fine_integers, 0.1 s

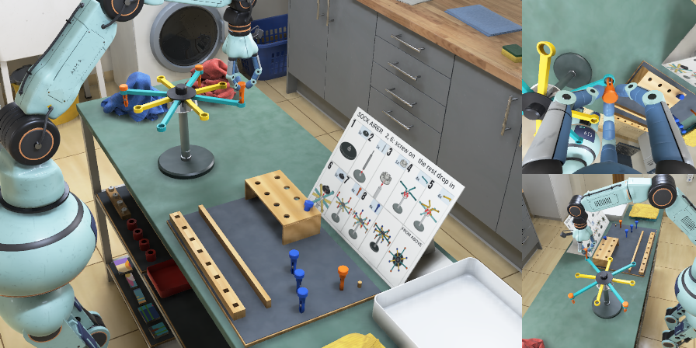R 583 96 291, 1 -1 -100, -1 -100 1, 19, tips 0 -16 147, 16 10 146, -15 8 146. Base. Camera -159 -1459 1158, 38 73 -56, 89 -46 0
58263,9558,29053,31357,-208,89,1874,0,-1630,14653,1639,960,14636,-1475,808,14600,0,0,0

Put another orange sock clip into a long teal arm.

58263,9558,27253,31356,-207,92,361,0,-786,14259,712,193,14134,-661,321,14198,-1,14,0
